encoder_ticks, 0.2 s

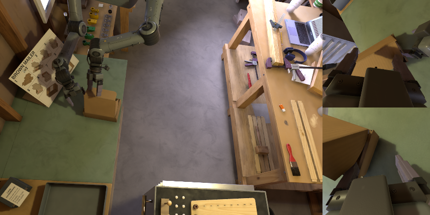R joints 26 -9 9 64 -38 -70 1, 614 -86 940, 26 38 -89, 54 -82 -19, 94. L joints 89 12 -109 88 -63 -37 123, 597 26 1093, 61 2 -80, -51 -75 -41, 89. Torso joints 603. Base. Camera 1180 365 2238, -45 6 -89, -17 97 15
2339,1944,2145,2773,1619,1246,2060,94,3061,2181,808,3054,1336,1628,3452,89,603,0,0,2048

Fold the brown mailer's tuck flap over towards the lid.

2325,1962,2097,2776,1659,1272,2061,94,3050,2174,787,3060,1347,1627,3461,89,603,0,0,2048
